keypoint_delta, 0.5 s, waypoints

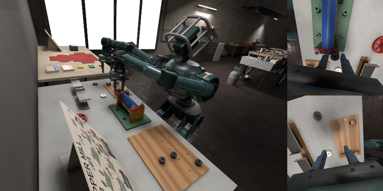R -243 363 1010, 0 100 1, 83 0 55, 55. L -114 392 767, 0 100 0, -89 0 -45, 36. Base. Camera 522, 5 48 88, 99 -11 0

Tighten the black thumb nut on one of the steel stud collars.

R500500500 L500500500534500535468499464 B500500500
